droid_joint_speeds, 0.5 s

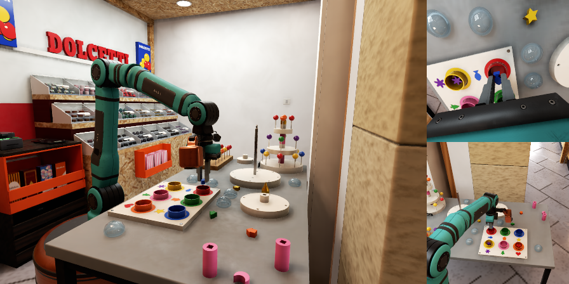R joints -6 2 109 0 68 75, 655 66 847, 0 0 -100, 93 36 0, 15. Camera 1222 -545 1101, -64 75 -15, 76 65 1

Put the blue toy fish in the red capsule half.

[0.00, 0.02, 0.04, 0.00, -0.06, 0.02, 0.88]
